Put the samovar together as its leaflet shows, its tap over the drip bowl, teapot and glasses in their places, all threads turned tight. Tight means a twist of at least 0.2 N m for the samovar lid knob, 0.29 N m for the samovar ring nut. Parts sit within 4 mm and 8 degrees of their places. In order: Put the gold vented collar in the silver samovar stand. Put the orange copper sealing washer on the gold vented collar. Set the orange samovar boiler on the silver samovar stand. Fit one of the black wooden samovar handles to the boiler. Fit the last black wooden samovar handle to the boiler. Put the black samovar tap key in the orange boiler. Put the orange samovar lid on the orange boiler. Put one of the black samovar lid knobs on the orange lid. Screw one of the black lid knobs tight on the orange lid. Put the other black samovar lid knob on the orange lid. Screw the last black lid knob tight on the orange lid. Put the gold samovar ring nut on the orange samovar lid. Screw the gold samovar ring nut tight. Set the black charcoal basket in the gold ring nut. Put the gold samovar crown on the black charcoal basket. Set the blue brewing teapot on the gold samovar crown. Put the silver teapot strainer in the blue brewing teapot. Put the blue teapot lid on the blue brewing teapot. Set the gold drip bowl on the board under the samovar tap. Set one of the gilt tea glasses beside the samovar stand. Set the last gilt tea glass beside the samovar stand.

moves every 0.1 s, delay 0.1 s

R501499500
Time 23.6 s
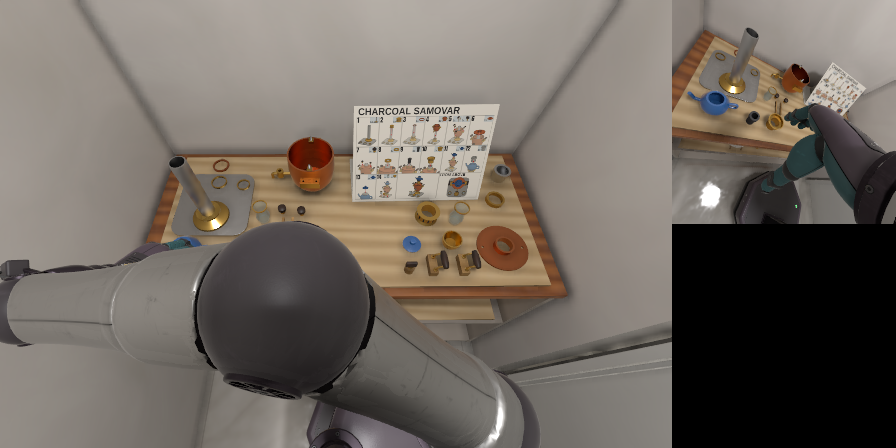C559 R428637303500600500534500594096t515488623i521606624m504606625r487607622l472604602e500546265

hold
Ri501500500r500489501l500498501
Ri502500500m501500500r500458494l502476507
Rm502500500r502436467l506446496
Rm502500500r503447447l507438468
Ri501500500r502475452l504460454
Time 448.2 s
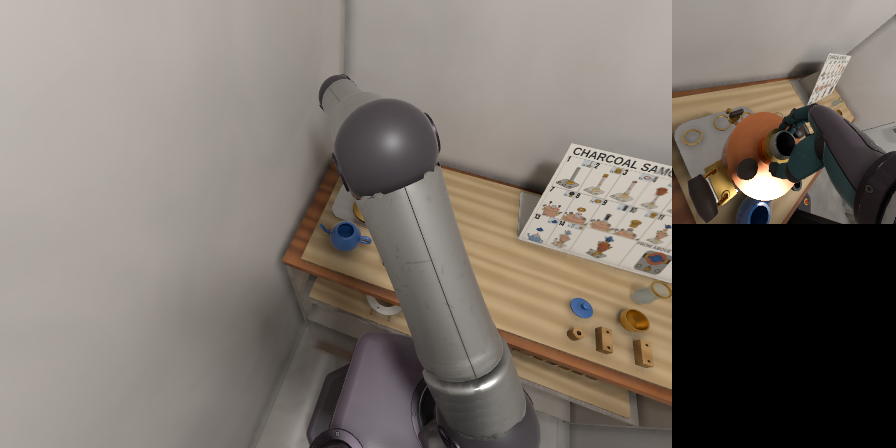C559 R533649391500600500598500521052t514513624i524580625m506580625r490541557l478541551e518556304

Rt502518497i499493499m500492498
Rt501506500i500498500m500497500r501500500
R501497499500496500500t500499500i500501500m500501500
R502497499500477500500t500497500i500503500m500503500
R501498499500456500500t500496500i500505500m500505500
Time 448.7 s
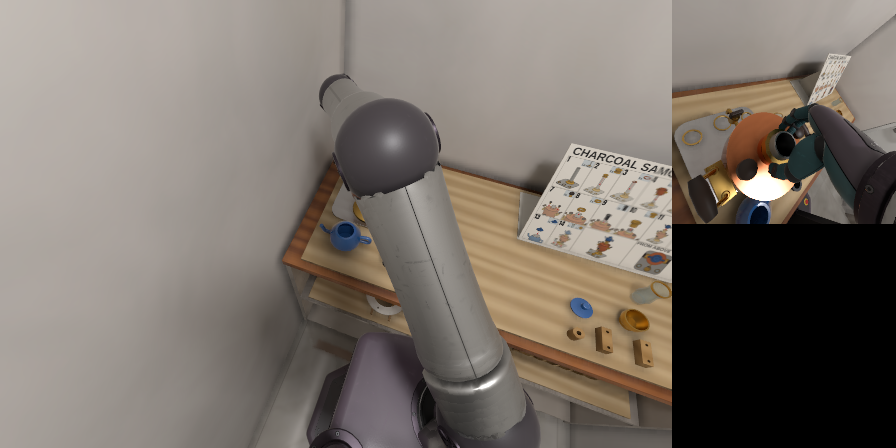C559 R533648391500600500597500523055t514511625i524581625m505581626r491542556l478542551e518556304

R501499498500440500500t500495500i500506500m500507500r499499504l500499504
R501500497500433500500t501496500i500504500m501505500l500499503
R500500497500435500500t501498500r499499507l501498506
R500501497500438500500t501500500m501500500l500500503
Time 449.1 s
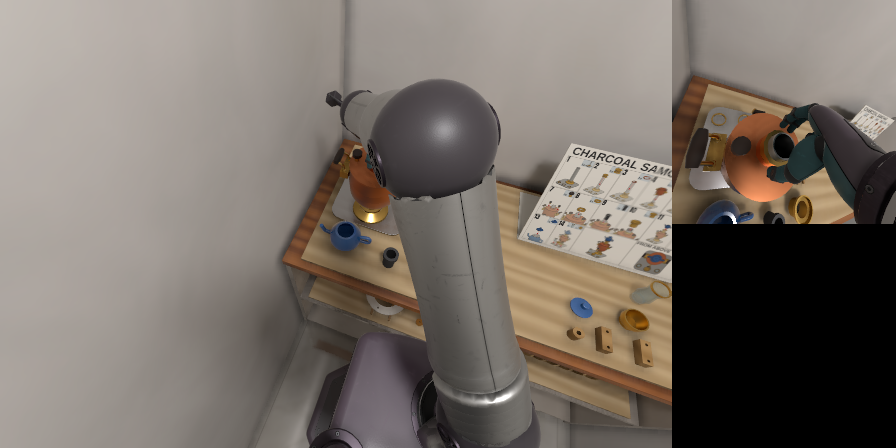C559 R533648392500600499563500578066t515505625i524587625m506587626r490541560l478540554e526546298

R499500497500444501500t500501500r500499505l500500503
R500499497501448501500r500500502l500500502
R500498498501452501500t500501500r500500502e582502507
R501498498501453501500e586512509
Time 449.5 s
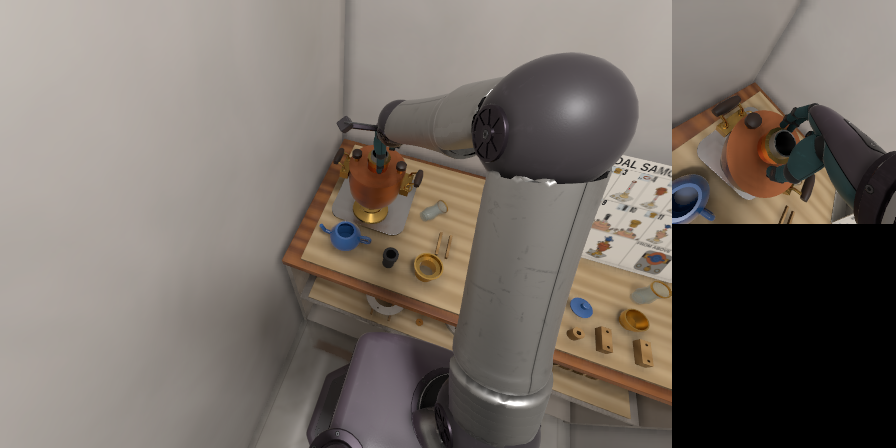C559 R533649391501600499503501600066t515506625i524587625m507587626r490540565l478540558e546540297

R500499499500453501500l500500501
R500498500501452502500
R501496500501460502500
R502495500501475503500
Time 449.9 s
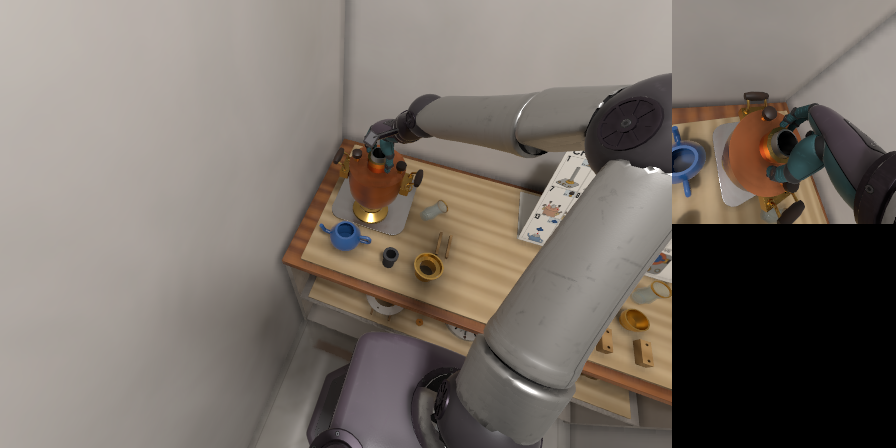C559 R533649391502600499451502587065t515506625i524587625m507587626r490540566l478540559e574546301

R501496499501489502500
R500498498
hold
hold
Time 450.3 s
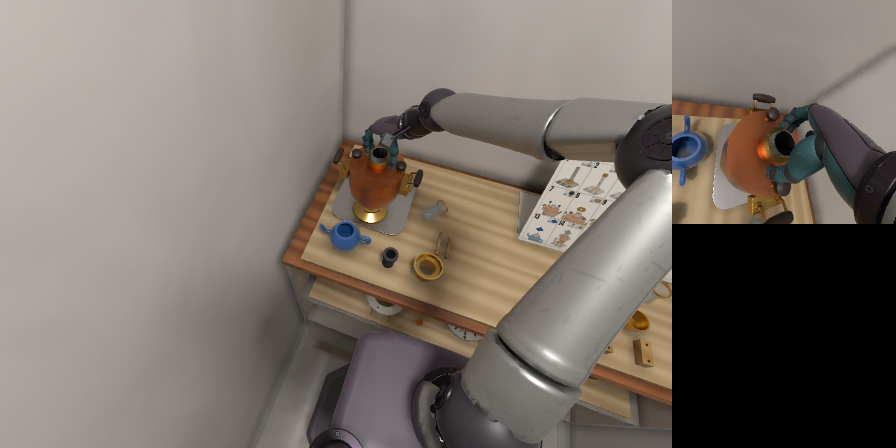C559 R533648391500600500439500579065t515506625i524587625m507587626r490540566l478540559e587553303

Rt500504500i500495500m500495500l501499501
hold
Rt500504500m500495500
R500499499500501500500t500504500i499500500m500495500
Rt500504500m500499500
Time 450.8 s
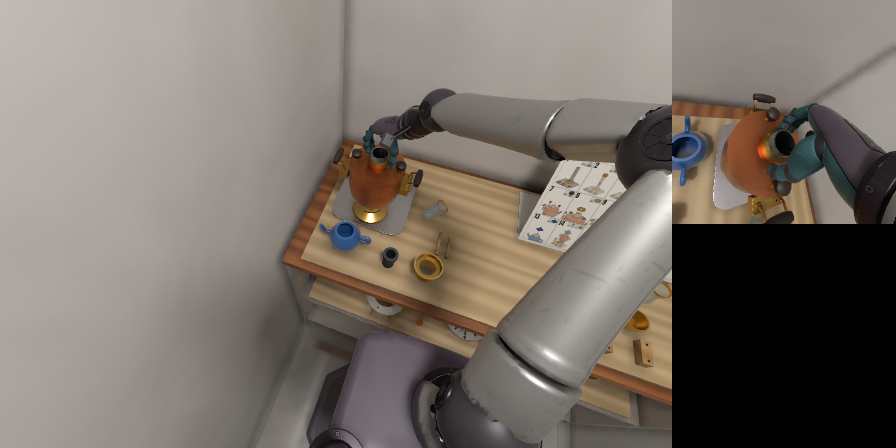C559 R533648391500600500439500579058t515510625i524583625m507583626r490540566l479539560e587553302

R501499498500504500500t500504500
R501500498500516500500t500499500m500499499
R500501498500530500500t500507500i500496500m500494499r500500499l500500499
R500500498500541499500t501515498i500491499m500490498r500500497l500500497e417464489
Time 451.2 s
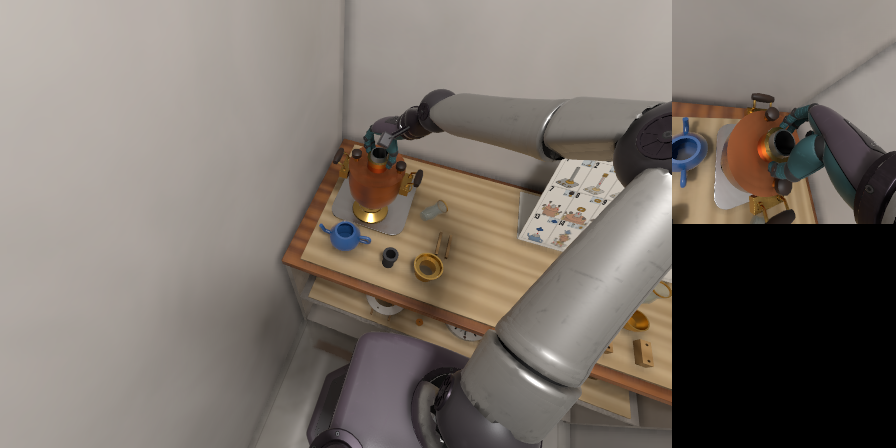C559 R533648391500600500443500582056t515513625i523584625m507583626r490540566l479539560e584551302

R500498498500545499500t501522496i500488499m499488497l501500497e409470488
R500497499501546500500t503521496r500500497e411481488
R500497499501547500500t503522496i499488499m499487497r500500497l501501497
R500496500501550500500e419500492
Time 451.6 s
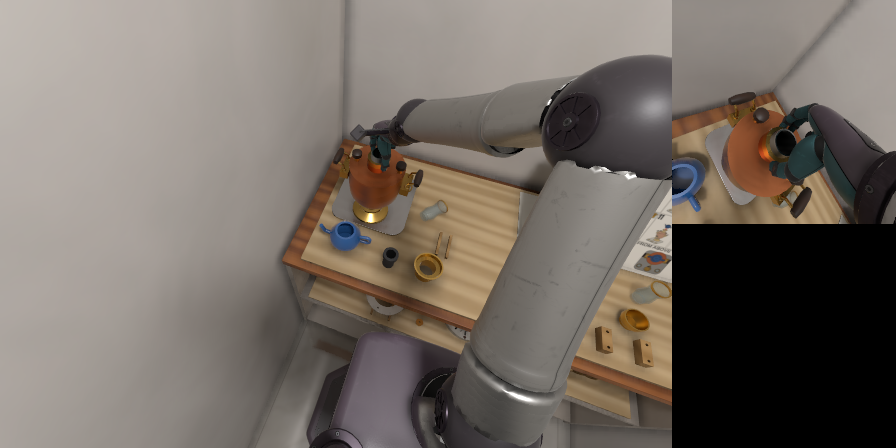C559 R533649391500600499488501599052t514514624i524582625m506581625r490540563l479539557e558541298

R500496500501553499500m500487498r500500497e426508496
R500496500501558498500i499489499r500500497l500500498e435516502
R501496500501564498500
R500496500501568498500r500501497l500500498
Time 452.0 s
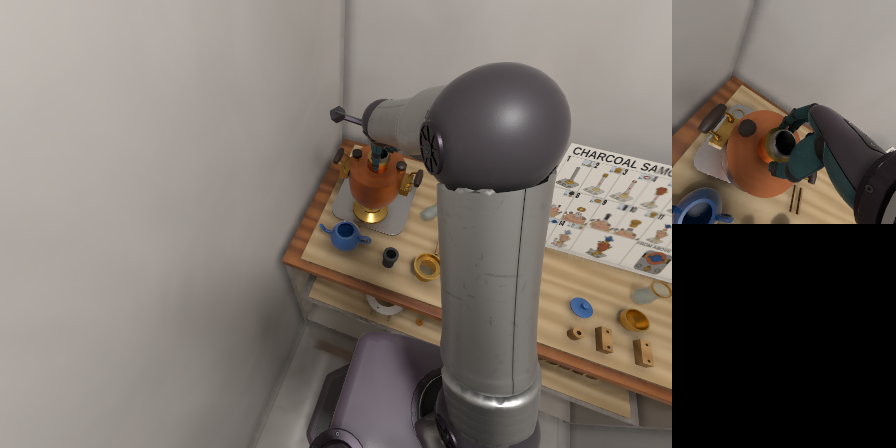C559 R533649391499600499546502589052t515513624i524581625m506580625r490540560l479540554e533542296

R500496500501571499500
R500496500501559499500
R500496500500537499500t504524496i499491499m500490497r500501499l500501499
hold
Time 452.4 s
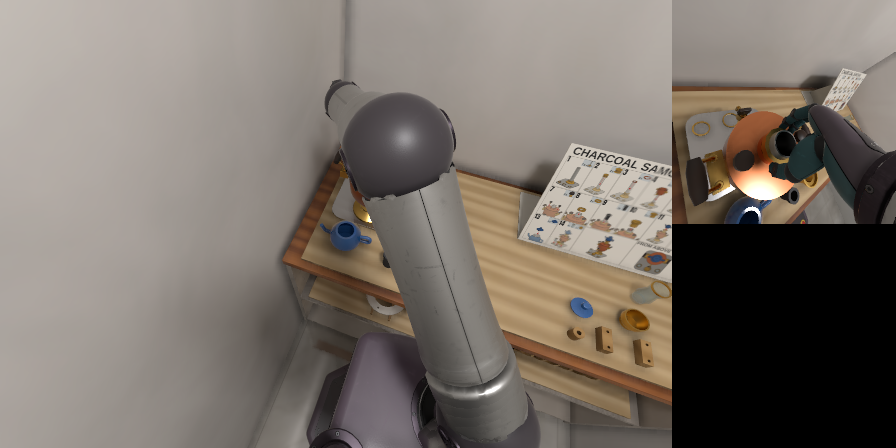C559 R533649391499600500595501532052t513512624i524580625m506579626r490541557l479540552e519553303

hold
Rt505524496r499501499l500501499
hold
Rt503518497i499493499m500492498r500501499
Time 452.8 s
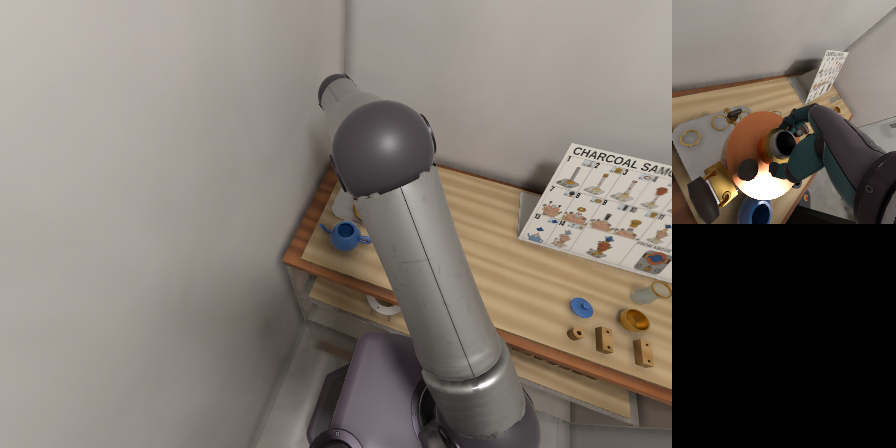C559 R533649391500600500598500518052t514513624i524580625m506579626r490542557l478541551e518557305

Rt501506500i500498500m500497500r501500500
R501496500500496500500t500499500i500501500m500501500l500499501
R502496500500477500500t500497500i500503500m500503500r500499501
R502497500500456500500t500496500i500505500m500505500
R502499498500439500500t501495500i500506500m500507500r500498503l500500503
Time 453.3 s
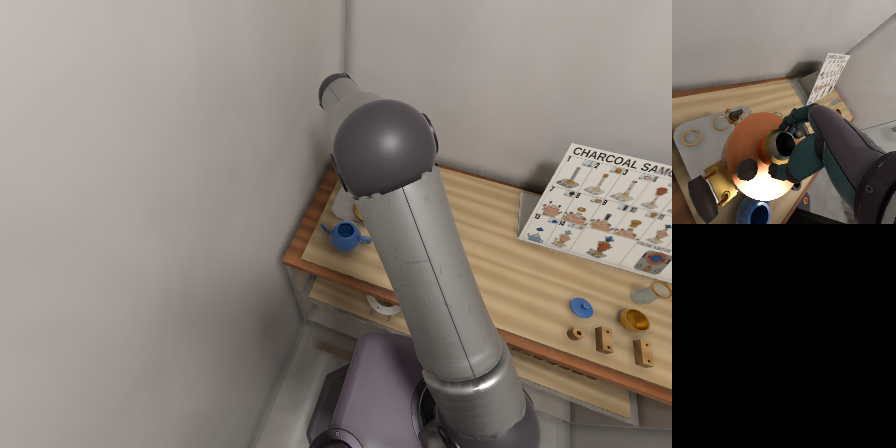C559 R533648392500600500597500525056t514510624i524581625m506581626r491542556l478541551e518555304

R501500497500433500500i500504500m500505500r500499506l501499503
R500500497500434501500l501498504
R500500497500438501500t501500500r500500503l501499505
R500499498501443501500t500501500r500500502
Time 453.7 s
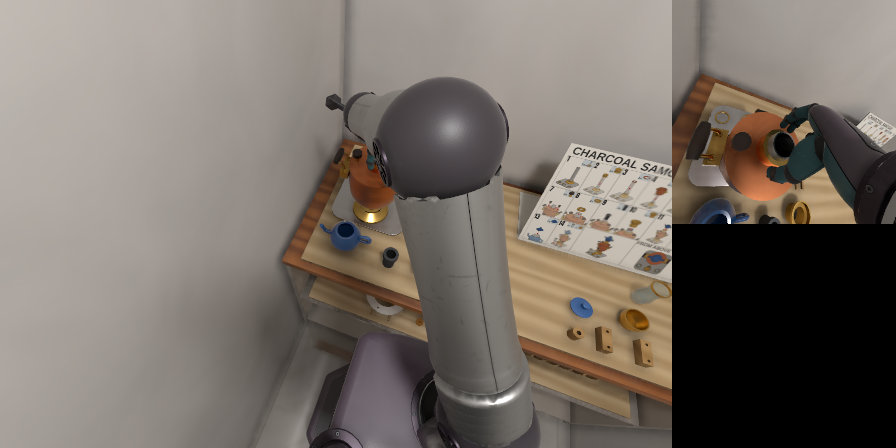C559 R533648392500600499557501582067t515505624i524587625m506587626r490540562l478540555e529544297

R500499498501448501500r500500502
R500498499501452501500t500501500l500500502e580501507
R501498499501454501500r500500502e585510509
R501498499501454501500e588520511
